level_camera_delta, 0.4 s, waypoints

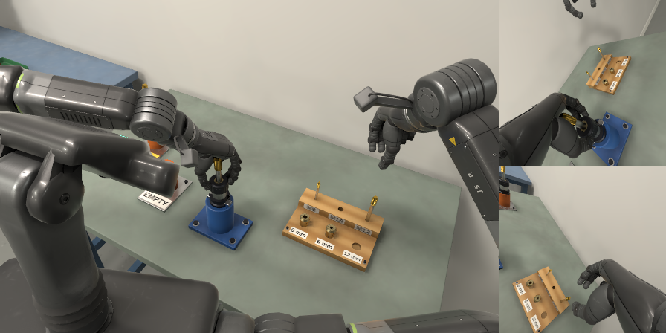R 248 437 501, -1 100 0, 4 0 100, 32, tips 15 23 124, 24 70 125, 6 70 126, -10 40 66, -22 39 59. L -58 552 540, -1 100 0, -87 0 -50, 33, tips 15 -22 124, 25 -71 126, 6 -71 125, -9 -40 58, -21 -40 52. Camera 710, 1 69 73, 100 -2 0

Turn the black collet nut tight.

R500500500500500500499t500500500i500500500m500500500r500500499l500500500 L500500500499587500486t502478494i498513497m500511496r499499499l500500500
